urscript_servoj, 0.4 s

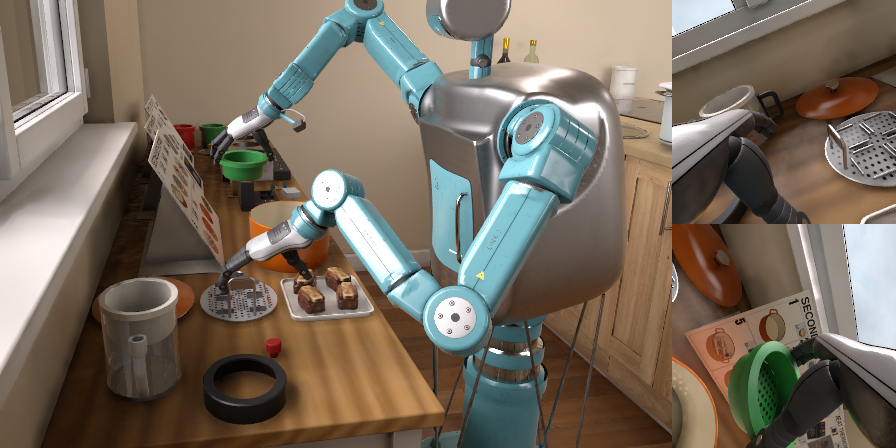R joints -11 133 16 126 62 -56 62, 512 -380 962, 2 -48 -88, 100 6 -1, 96, tips 15 -17 121, 22 109 122, 4 108 125. L joints 44 19 -41 121 17 -92 65, 512 52 830, 3 -35 -94, -99 -10 1, 96, tips 15 28 114, 21 -121 114, 4 -121 116. Torso joints 203. Base. Camera 630 1091 1269, -22 -93 -30, -97 22 2
servoj([-0.1998, 2.3287, 0.2718, 2.2056, 1.0757, -0.9763, 1.0908]) # right
rq_move(0) # right
set_thumb([0.015, -0.017, 0.121]) # right
set_index([0.022, 0.109, 0.122]) # right
set_middle([0.004, 0.108, 0.125]) # right
servoj([0.7634, 0.3332, -0.7221, 2.1130, 0.2980, -1.6134, 1.1284]) # left
rq_move(0) # left
set_thumb([0.015, 0.028, 0.114]) # left
set_index([0.021, -0.121, 0.114]) # left
set_middle([0.004, -0.121, 0.116]) # left
set_torso([0.203])
set_base([0.000, 0.000, 0.0000])

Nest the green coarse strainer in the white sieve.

servoj([-0.2159, 2.3269, 0.2918, 2.2019, 1.0742, -0.9830, 1.0938]) # right
rq_move(2) # right
set_thumb([0.013, -0.004, 0.123]) # right
set_index([0.020, 0.097, 0.125]) # right
set_middle([0.005, 0.094, 0.127]) # right
servoj([0.7637, 0.3336, -0.7210, 2.1139, 0.2993, -1.6133, 1.1282]) # left
set_thumb([0.015, 0.027, 0.113]) # left
set_middle([0.004, -0.122, 0.115]) # left
